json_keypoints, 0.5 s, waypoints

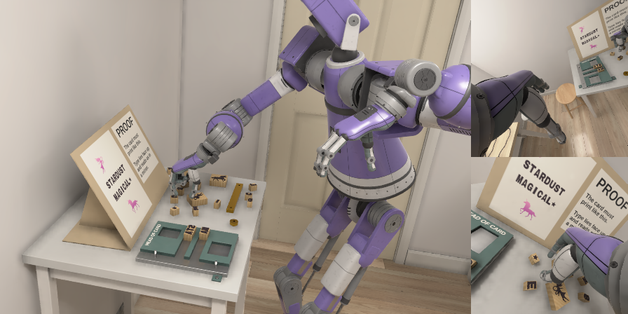R 469 -130 65, 0 0 -100, 84 -54 0, 21, tips 15 22 124, 15 71 126, 6 45 73, -10 40 66. L 269 359 363, 0 0 -100, -98 17 0, 96, tips 15 12 123, 21 -106 124, 4 -106 125, -13 -107 122. Base. Camera 824 1068 747, -36 -84 -40, -93 36 8
{"right": {"points": [468.6, -130.4, 185.4, 451.7, -118.9, 65.4, 485.8, -141.0, 65.4], "thumb": [15.0, 22.3, 124.2], "index": [15.2, 71.2, 125.6], "middle": [6.1, 44.7, 72.5], "ring": [-10.2, 40.3, 65.7]}, "left": {"points": [268.7, 359.0, 482.9, 211.9, 369.2, 362.7, 326.1, 349.0, 363.0], "thumb": [15.1, 12.0, 123.1], "index": [21.1, -105.7, 124.2], "middle": [4.0, -106.2, 125.3], "ring": [-12.5, -106.9, 121.5]}, "base": [0.0, 0.0, 0.000]}

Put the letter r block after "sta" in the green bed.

{"right": {"points": [449.5, -235.1, 174.2, 433.0, -223.5, 54.2, 466.2, -245.9, 54.2], "thumb": [15.1, 21.8, 124.3], "index": [15.1, 70.4, 125.5], "middle": [6.2, 43.6, 73.4]}, "left": {"points": [268.6, 358.6, 482.9, 211.7, 369.0, 362.9, 325.9, 348.8, 363.0], "index": [21.1, -105.6, 124.2]}, "base": [-0.1, -0.1, 0.000]}
